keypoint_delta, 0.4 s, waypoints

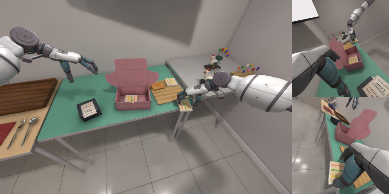R 287 576 502, -6 100 2, -95 -7 30, 80, tips 21 9 154, 30 109 155, 5 109 155. L -360 367 530, 16 98 6, -91 18 -36, 119, tips 21 14 152, 30 -130 154, 6 -130 154. Base. Head -8 46. Camera 635, 0 72 70, 100 0 0

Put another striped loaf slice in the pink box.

R501497477475501474528499545t500501500i500496500m500496500 L500500500 B500500500 E500500
